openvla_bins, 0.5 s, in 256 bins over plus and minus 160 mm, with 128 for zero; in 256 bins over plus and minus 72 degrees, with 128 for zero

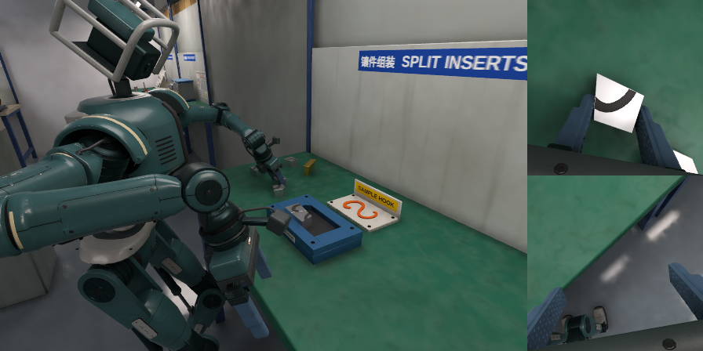R -2 194 475, 38 86 34, -6 40 -92, 108. L 58 16 1191, 43 69 58, 56 31 -77, 43. Base. Camera 514, -5 -92 -39

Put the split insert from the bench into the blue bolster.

128 128 128 128 128 128 250 129 126 128 128 127 128 135 128 128 128
